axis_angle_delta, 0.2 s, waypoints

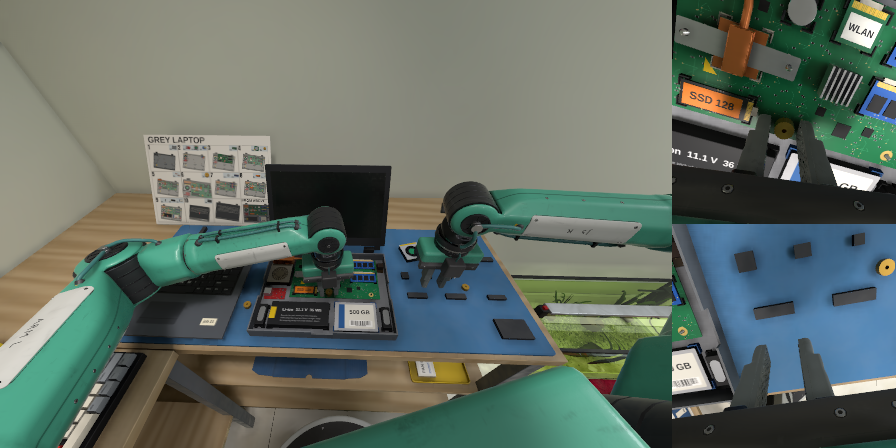R 375 -302 899, 0 0 -100, -25 -97 0, 27. L 448 -74 832, 0 0 -100, -11 -99 0, 25. Base. Camera 136 -21 1335, 73 -17 -66, -23 -97 0

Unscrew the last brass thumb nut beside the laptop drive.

right position: 0.0 0.0 0.0; rotation: -0.73 -0.07 0.68 0.1
left position: 0.0 0.0 0.1; rotation: 0.00 0.00 -1.00 29.5
base: 0.0 0.0 0.0
